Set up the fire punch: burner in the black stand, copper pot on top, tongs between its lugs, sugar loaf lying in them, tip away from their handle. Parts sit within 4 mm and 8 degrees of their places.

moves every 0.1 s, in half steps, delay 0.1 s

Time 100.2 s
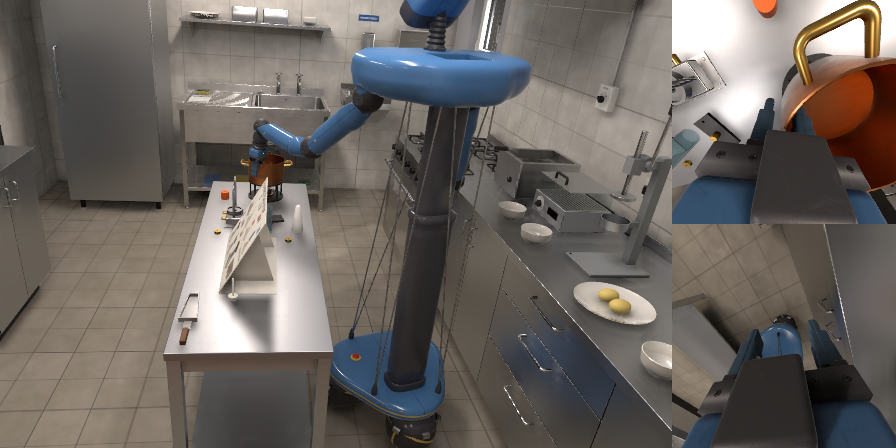C525 R656724848502600508599500485066e637680766 L421709815490599504542501591028e486653758

hold
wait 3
L499502502
hold
hold
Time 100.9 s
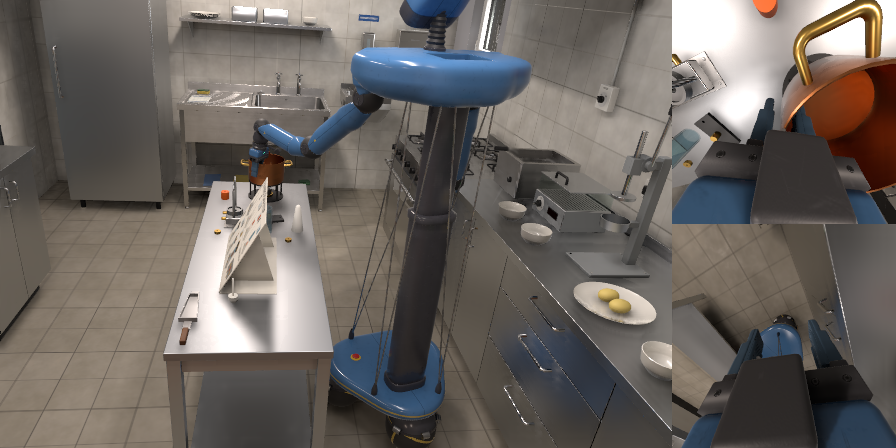C525 R656724848502600508599500485066e637680766 L421709815490599503542502591028e486653759

hold
L500474500
L500448500
L500432500
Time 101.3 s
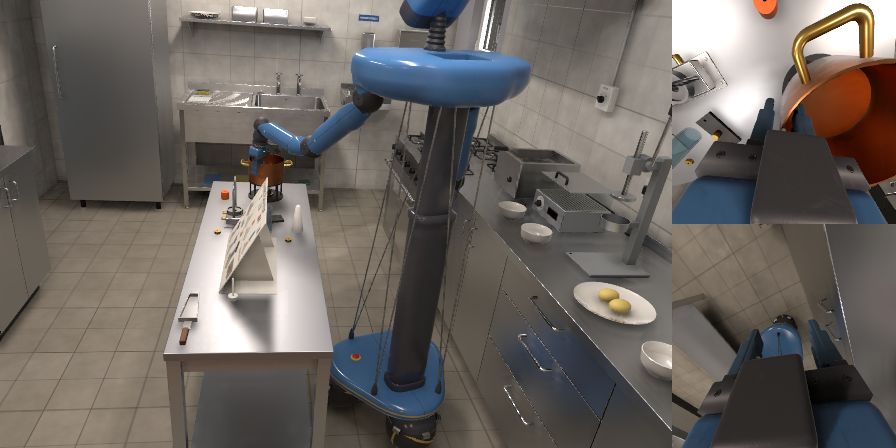C525 R656724848502600508599500486066e637680766 L421707815490599503542502591028e486653759

L499426494500498500516
L499430476500484500500
L499442457500472500500
L497460453498470499500
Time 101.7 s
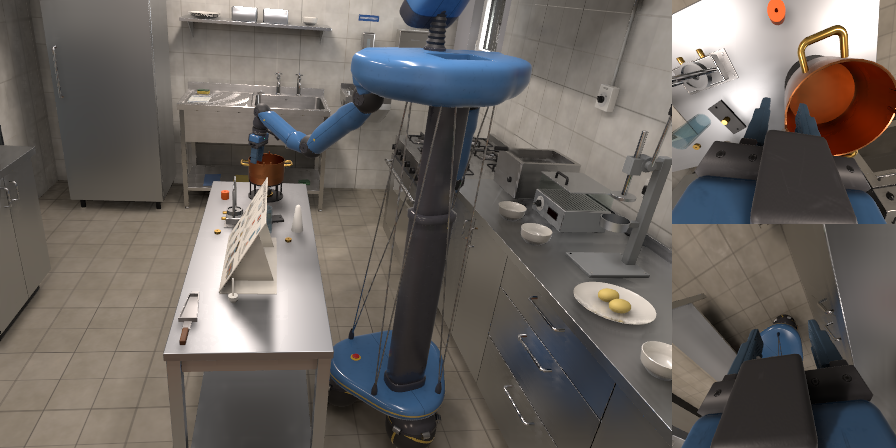C525 R656724848502600508599500486066e637680766 L421690812489599503535501594044e485652759

L496476461498474499500
L499490479500484500500
L501498493
hold
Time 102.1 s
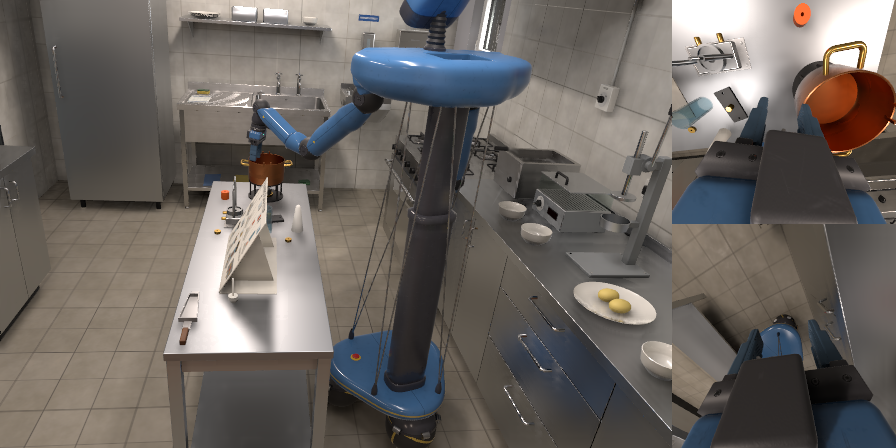C525 R656723847502600508599500485066e637680766 L420685805488599501520501598044e484654756

hold
hold
B494503505
B485508515
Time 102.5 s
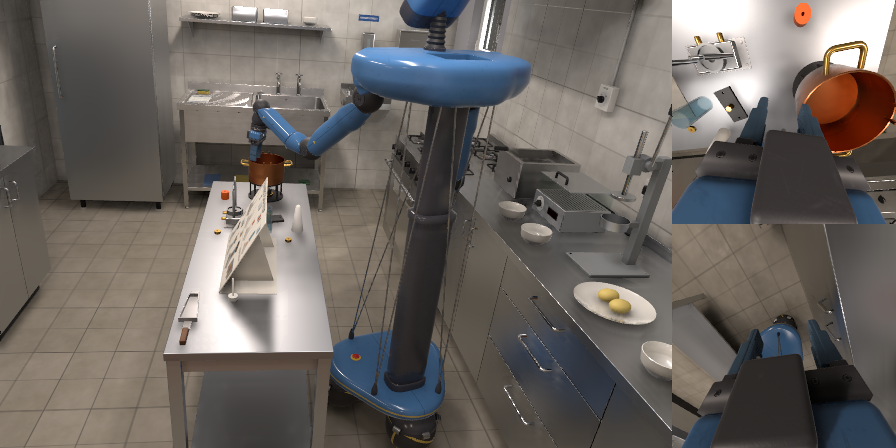C525 R656724848501600508599500486066e637680766 L420686805489599501520501598044e485654756

B474514525
B465519533
B458522540
B454523544
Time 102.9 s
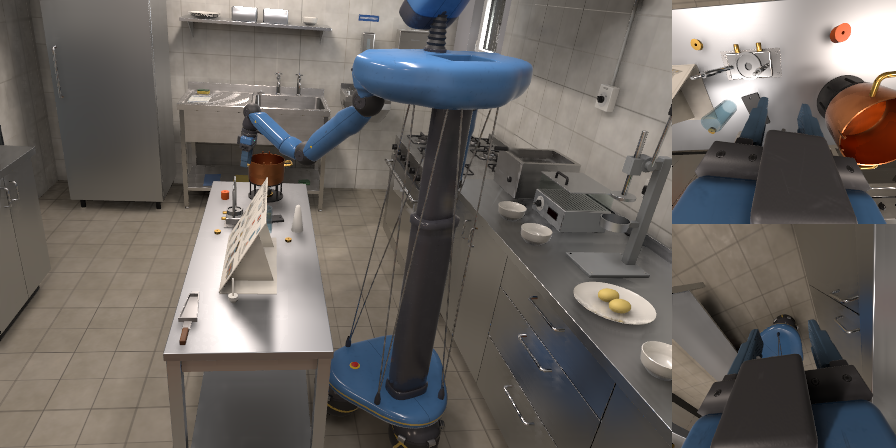C525 R643724839501600507600500494066e633680758 L412686777488599499512502599044e481654737

B454523545
B456522543
B461520538
B468517531
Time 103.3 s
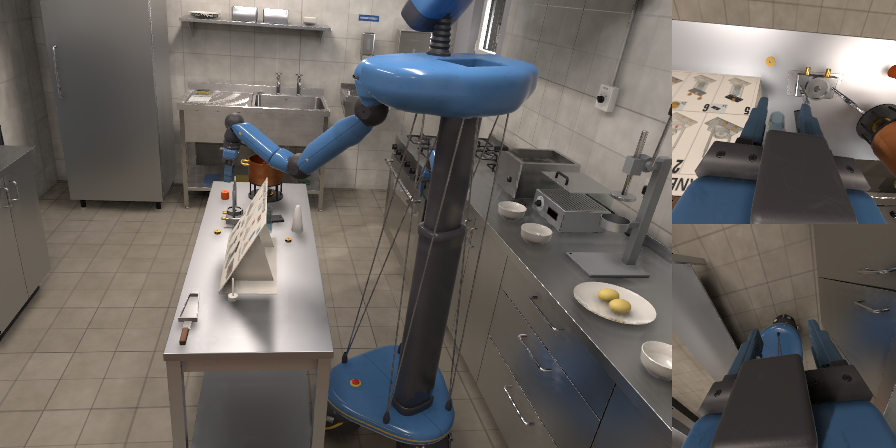C525 R625723821500600508600499507066e625680741 L404686728489599499499501600044e477654699

B477512523
B488506513
B495504506
B494507507
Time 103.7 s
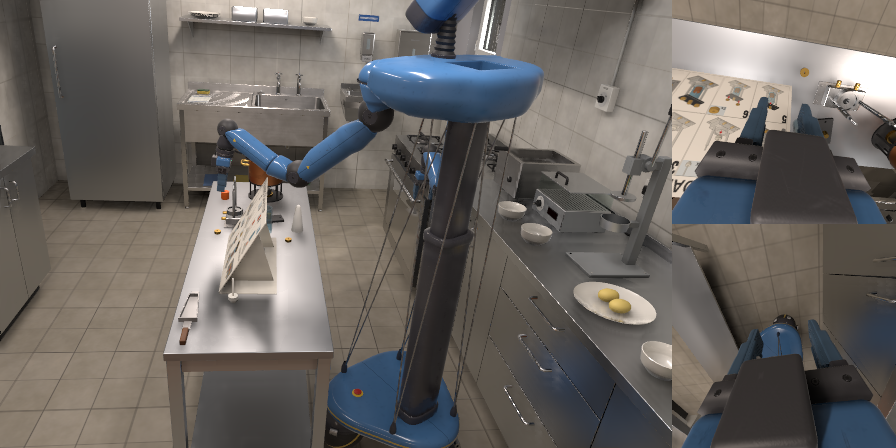C525 R618723813499600509599499513066e622680731 L402685708489599499493501600044e477654679

B488514515
B481521523
B475528530
B470532535
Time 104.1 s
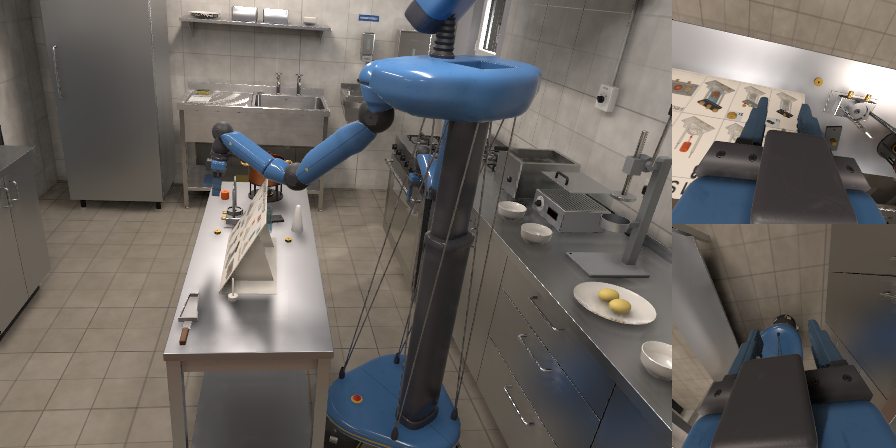C525 R608725808499600507598500518066e617680725 L399686692489599496487502599044e476654667

B468534537
B468534538
B470532537
B472529534
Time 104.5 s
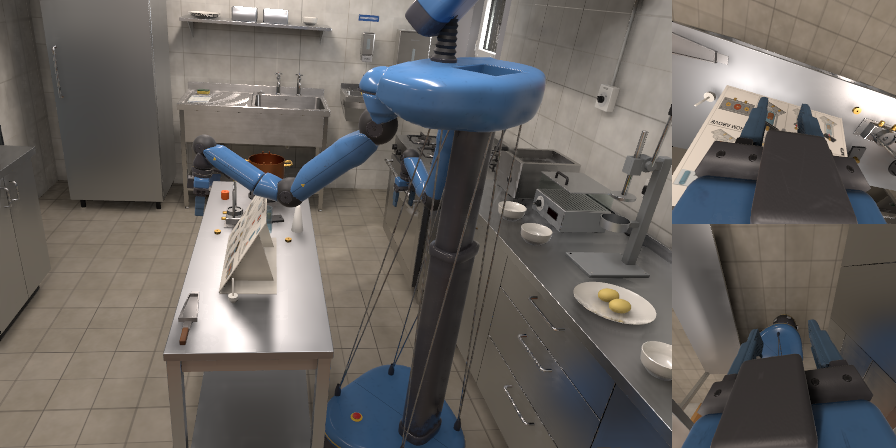C525 R589723786498600508596499530066e608680708 L394686646489599496476501597044e474654634

B476525528
B482520523
B488513515
B495506507
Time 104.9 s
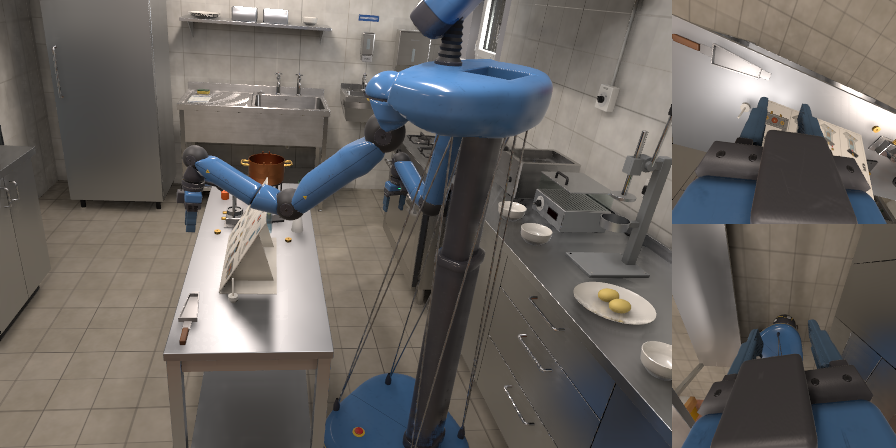C525 R578723773497600508593499537066e602680694 L395686619490599496469501595044e475654609

hold
hold
hold
hold
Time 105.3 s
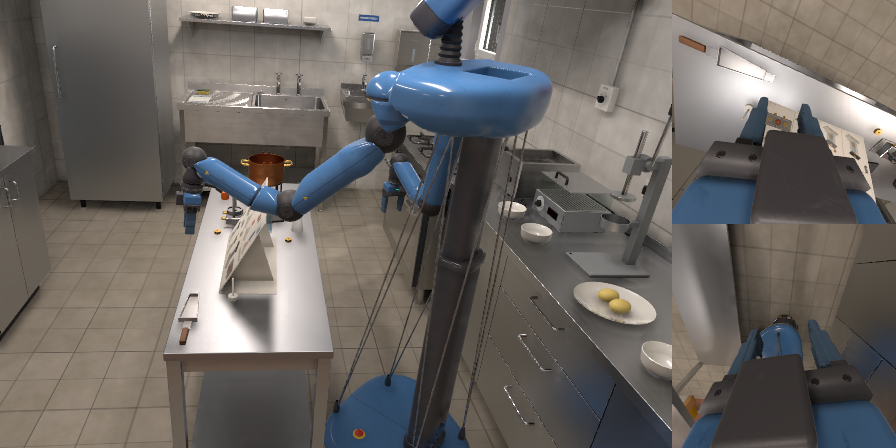C525 R576724772497600508593500538066e601680692 L395686616490599495468501595044e475654606

hold
hold
hold
hold
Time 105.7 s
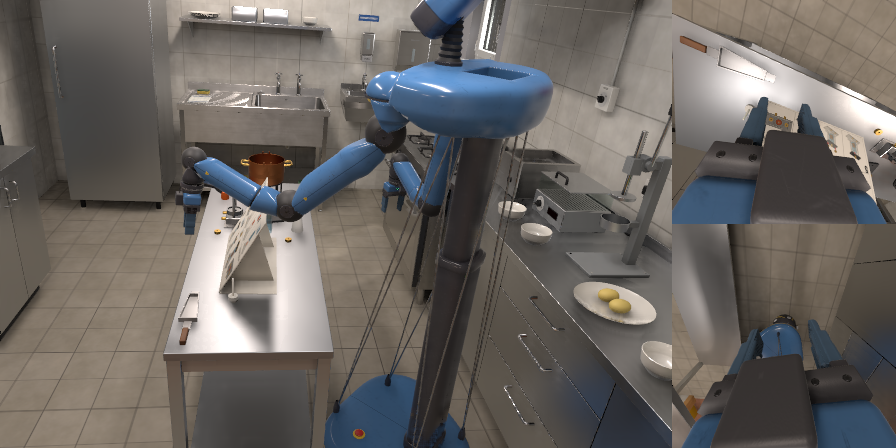C525 R577723772497600508593500538066e601680693 L395686615490599495468501595044e475654606

hold
L504510480500486500500
L508522450499470502500
L510532425499456502500
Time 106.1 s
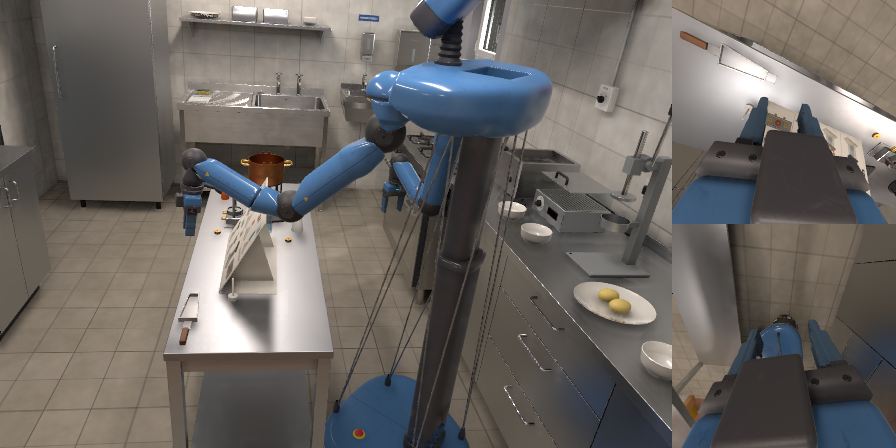C525 R577724772497600507593500538066e601680692 L395686614490599494464502593044e475655605

L512536414499450502500
L513540412497446500500
L513540415497446500500
L516540415497446503500
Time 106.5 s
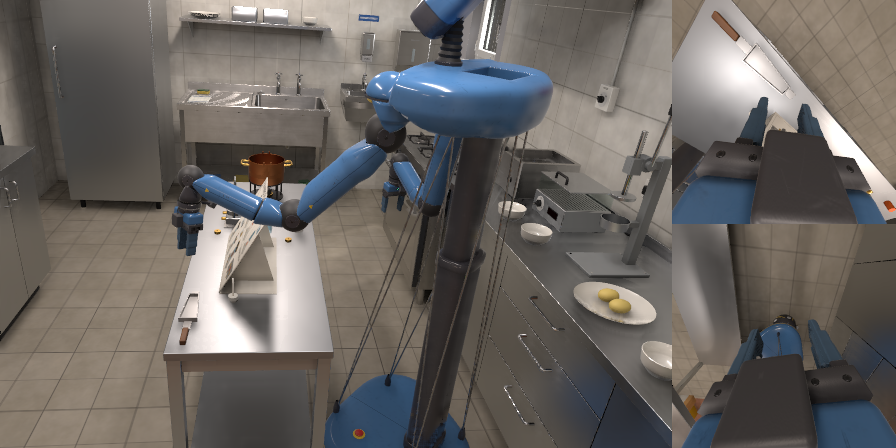C525 R577723772497600508593500538066e601680692 L398696594493599489429503570044e479658598

L515540413497446503500
L516544412496444502500
L516544412496446502500
L515548413497448503500
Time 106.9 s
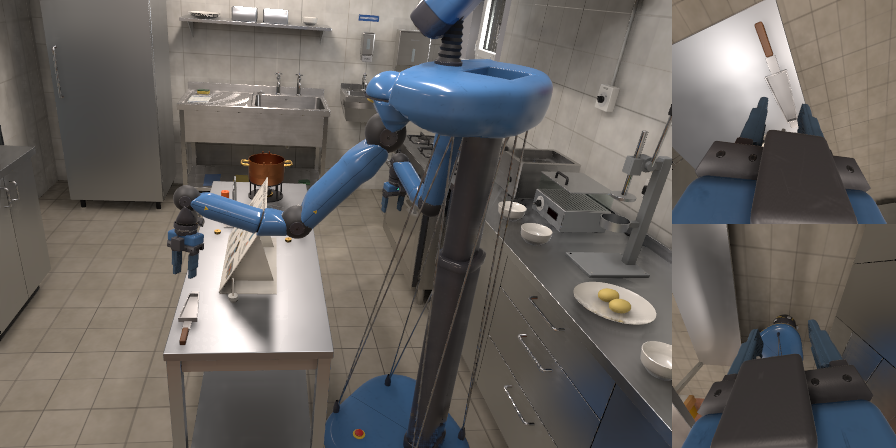C525 R577724772497600507593500538066e601680693 L401705575497599485406502535044e481661591

L514552418497448503500
L515556429497454503500
L513558441497462503500
L509554461499474502500
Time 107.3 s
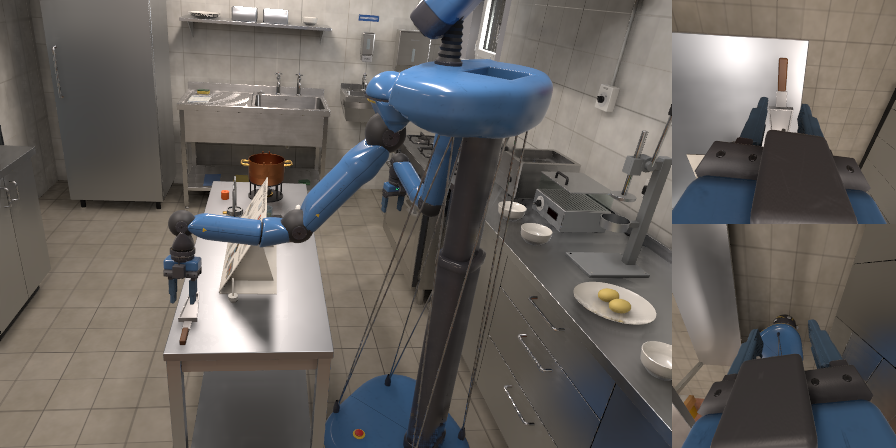C525 R577723772497600508593500538066e601680693 L404717558501599483400501499044e482661584

L503542481499488502500
L501524496
hold
L502500501500500500500
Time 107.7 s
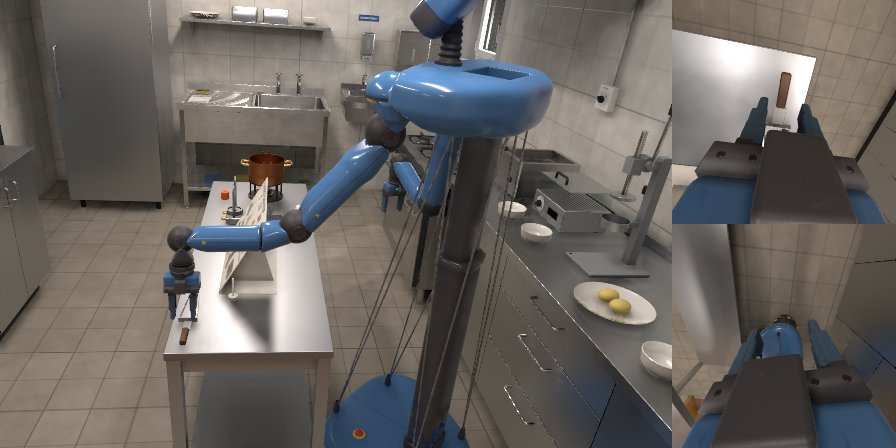C525 R576723772497600508593500538066e601680693 L405725554502598482401500490044e482660582

hold
L501504498500500500490
L501522496
L502544494502500501500
L501554496
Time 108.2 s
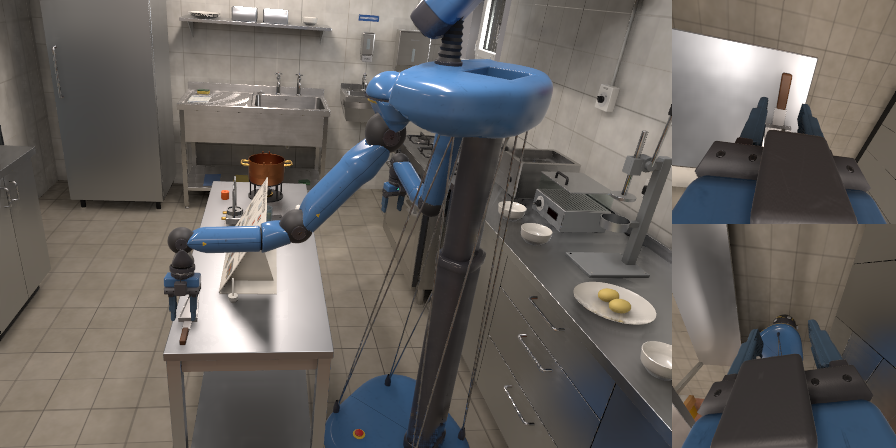C525 R577724772497600508593500538066e601680693 L405727554502598482401500490044e481660582

L501554498
L500542500
L500528500
L500512500
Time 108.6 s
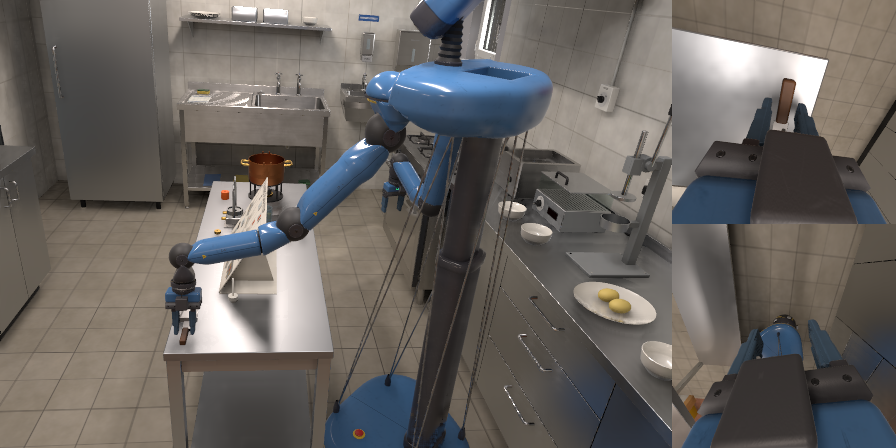C525 R577723772497600508593500538066e601680693 L406738553502599483401500490034e479657581

hold
hold
L500500500500500500466
hold
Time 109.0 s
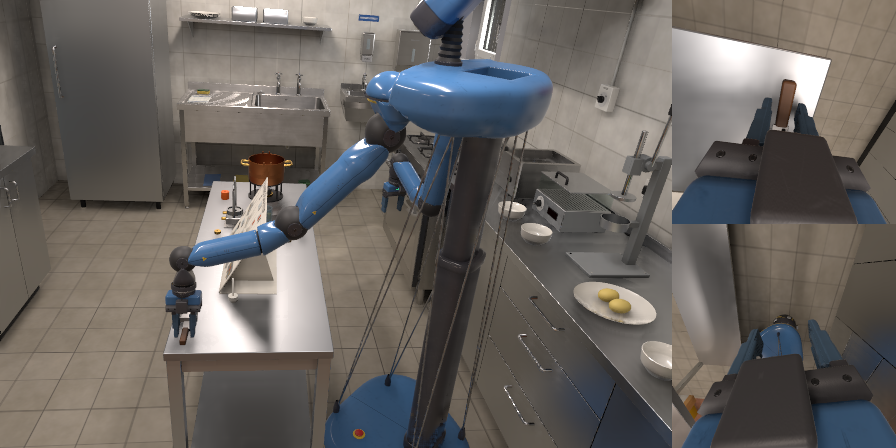C525 R577724772497600508593500538066e601680693 L405740553501599483401500490034e478657580

L500500500
hold
hold
hold
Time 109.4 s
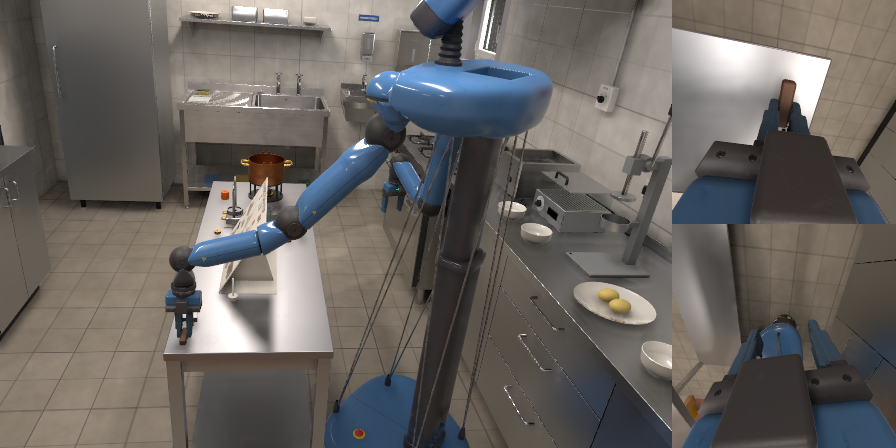C525 R577724772497600508593500538066e601680693 L405740553501599483401500490017e478657580

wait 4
L501500498
hold
hold
L500474500
L498448509
L491434536500504497500
L486434567499508494500
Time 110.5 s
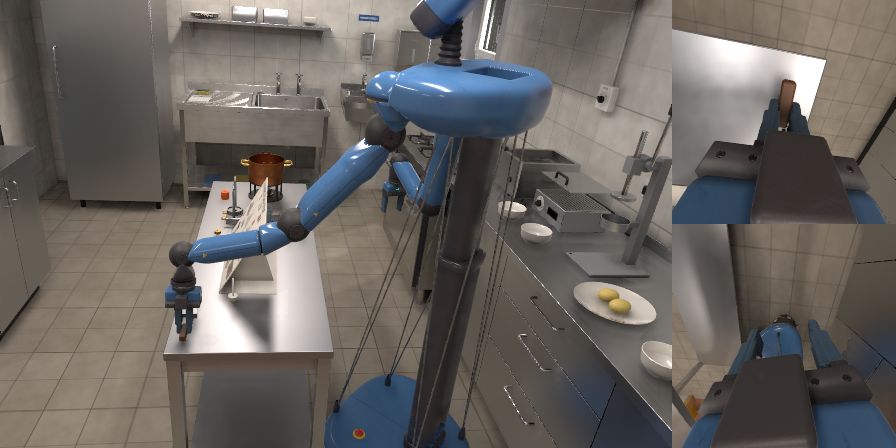C525 R576723772497600508593500538066e601680693 L405735554501598483401500490017e481659581

L482440587500510497500
L482450597500512497500
L484458601501512496500
L484462601501512496500
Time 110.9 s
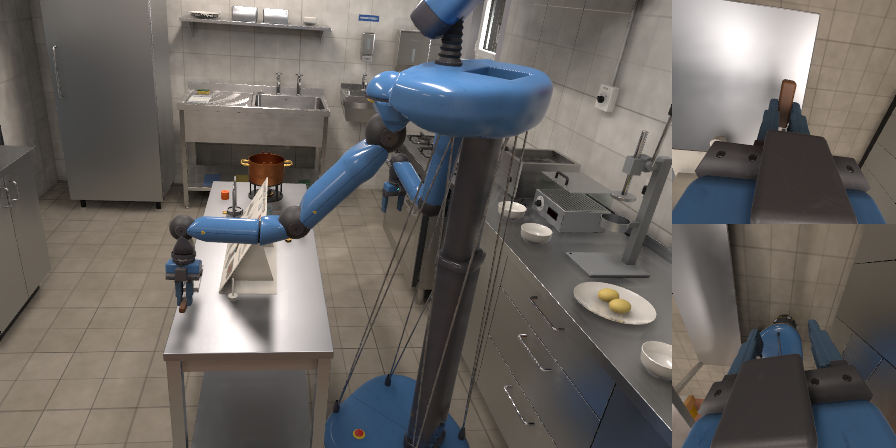C525 R577723772497600508593500538066e601680692 L402723568502598482400502496017e480659589

L485464602503512497500
L488464605503512497500
L491464604503512497500
L493464606504514498500
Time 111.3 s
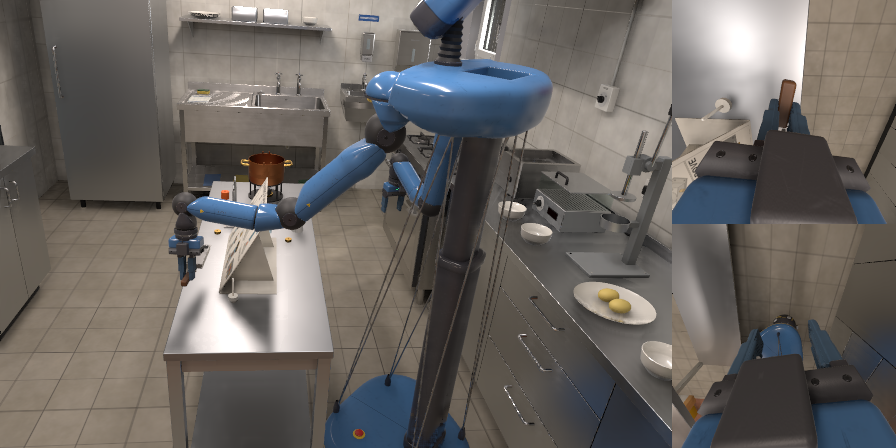C525 R576723772497600508593500538066e601680693 L399715591503598482400504506017e477656599

L498466605504514498500
L500468604503512500500
L504470605502512501500
L506468606503514503500
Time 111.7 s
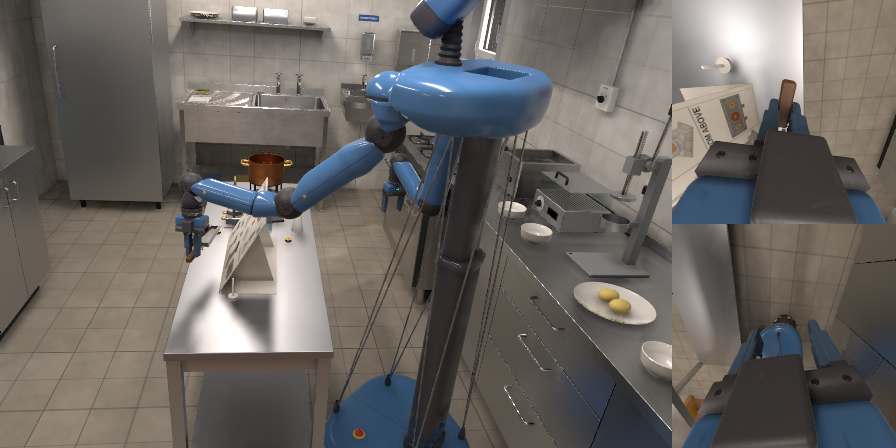C525 R576724772497600508593500538066e601680692 L398707617503598483402506517017e474653609

L507468607505514504500
L508470606505514504500
L511470605505514504500
L514468605505514504500
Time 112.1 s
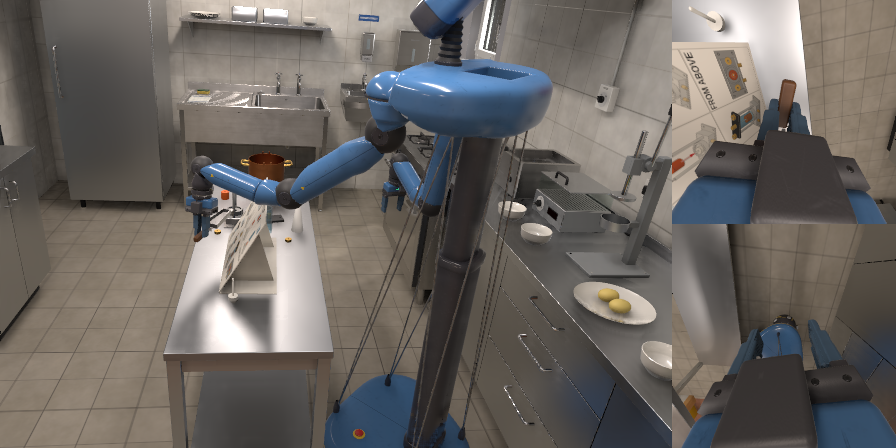C525 R576724772497600508593500538066e601680692 L399701640498599484404503527017e474649620

L515466604505514504500
L517468605506514505500
L518466606508514506500
L521466603508516506500
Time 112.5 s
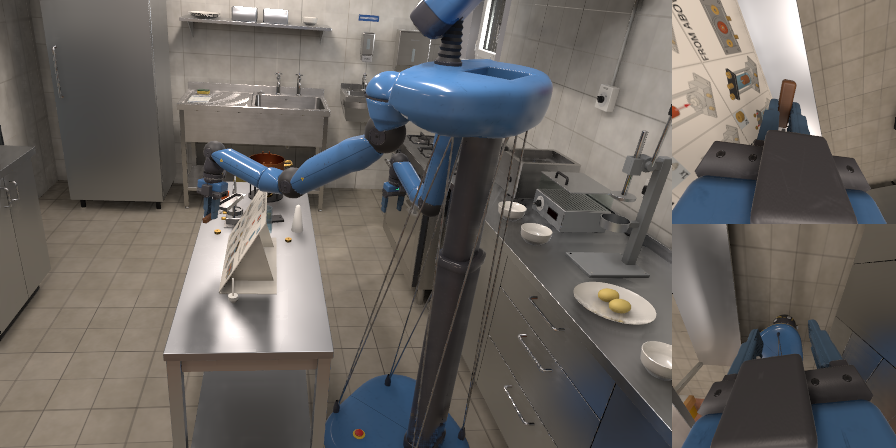C525 R576724772497600508593500538066e601680692 L403694664493599488407498537017e475644631

L521466603506516508500
L524468603506518508500
L528470604508518509500
L531472604509520510500
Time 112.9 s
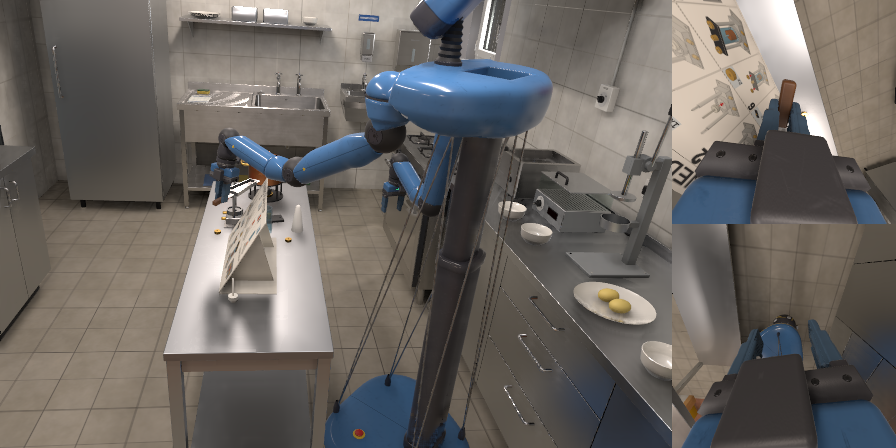C525 R577724772497600508593500538066e601680692 L407687687487599493413492548017e478639642

L535476602509524510500
L542476600508526512500
L554484592505530512500
L560490581505536512500
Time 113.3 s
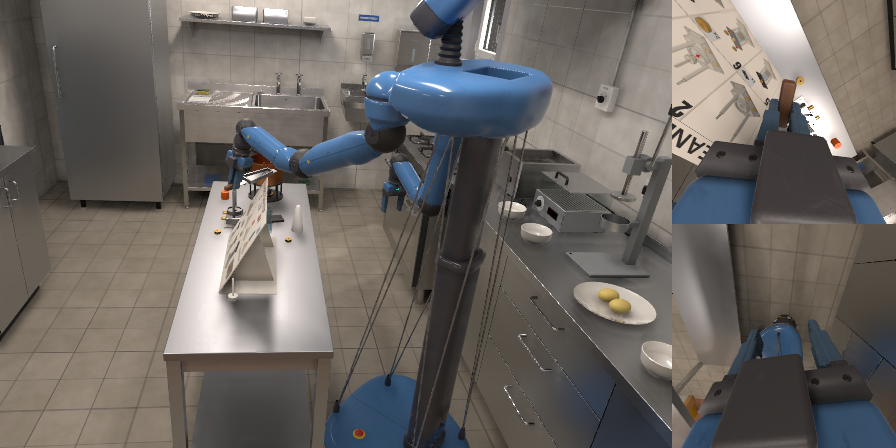C525 R576724772497600508593500538066e601680693 L415682709478597502424481562017e484635651

L555496562505532509500
L545496540502526507500
L524498518
L507500504500504500500
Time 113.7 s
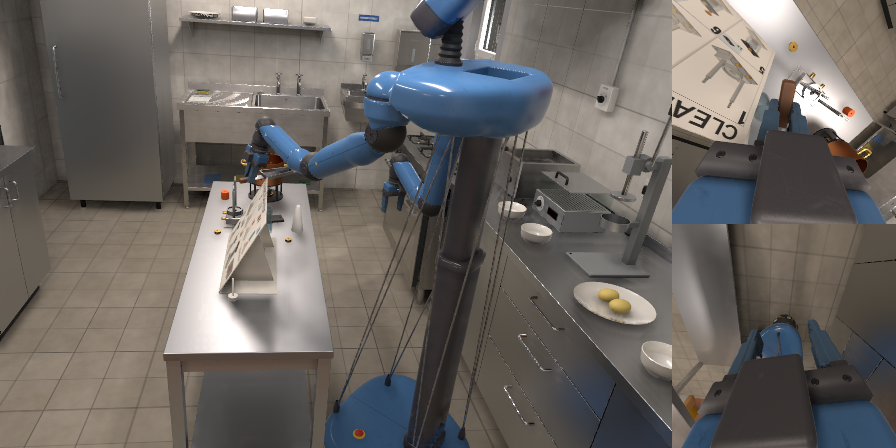C525 R577724772497600507593500538066e601680693 L427681723471595510442475577017e492639655

hold
hold
hold
hold
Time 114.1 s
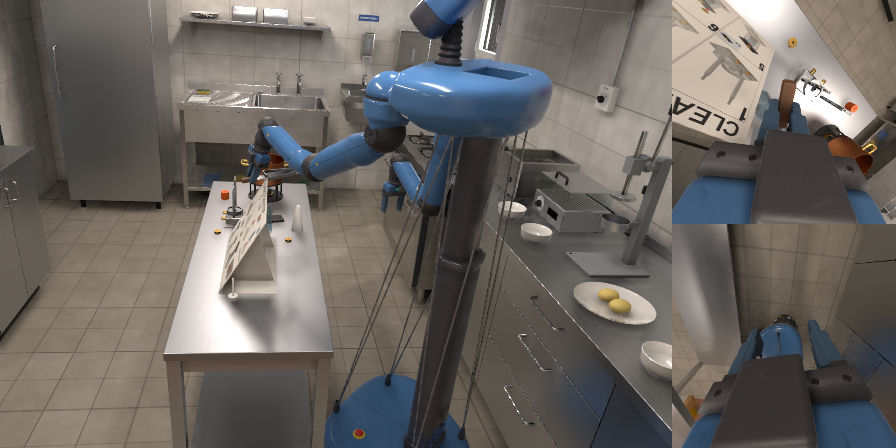C525 R576724772497600508593500538066e601680693 L428681724471595510444475579017e493640655

B501497503
B506489511
B514477523
L499500507 B521465534
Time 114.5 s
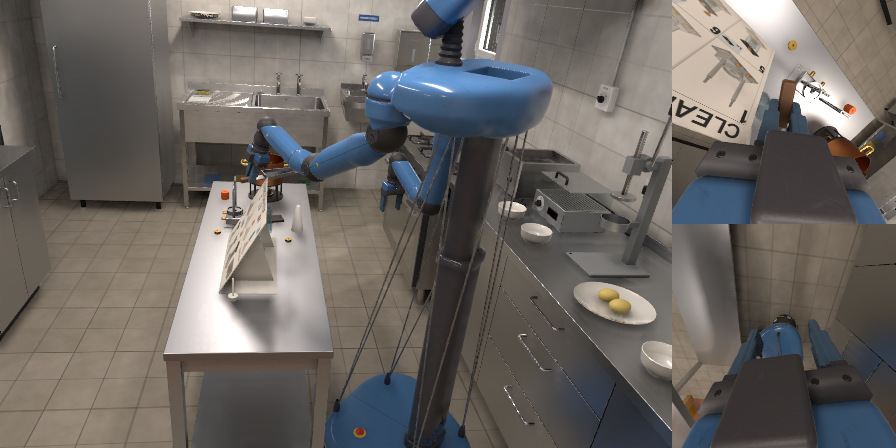C525 R574723774497600508592499540066e601680695 L426680722471595510442474577017e492640656

B526456542
B530451547
B531448550
B530450549
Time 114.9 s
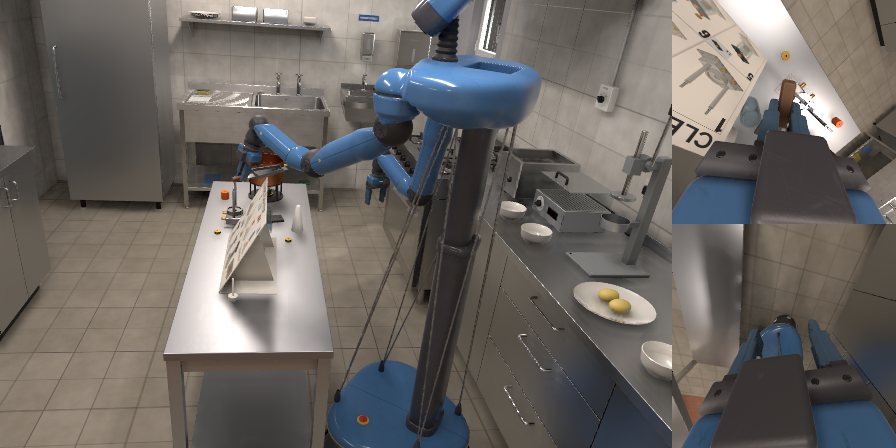C525 R556724795496600507586500552066e594680717 L417681725470595505432475569017e491639665

L499498494503500500500 B527455545
B523463538
B517472528
B510483516
